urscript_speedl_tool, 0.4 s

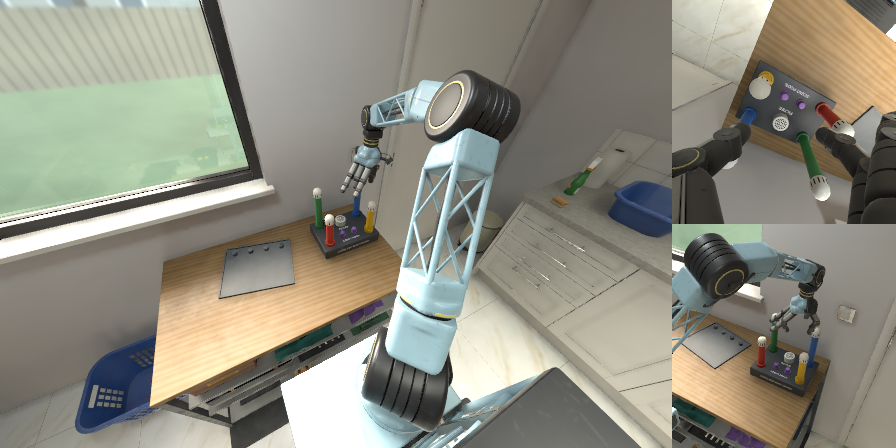R 128 561 846, -5 100 -4, -63 -6 -78, 80, tips 0 -53 175, 30 117 163, 0 50 178, -30 122 159. Base. Camera 939, 0 69 72, 100 0 0

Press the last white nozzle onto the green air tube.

speedl(in_tool([0.072, -0.038, -0.002, 0.00, 0.00, 0.00]), a=5)
rq_move(120)
set_thumb([0.000, 0.000, 0.000])
set_index([0.000, -0.003, 0.002])
set_middle([0.000, 0.000, 0.000])
set_ring([0.000, 0.000, 0.000])
set_base([0.000, 0.000, 0.000])
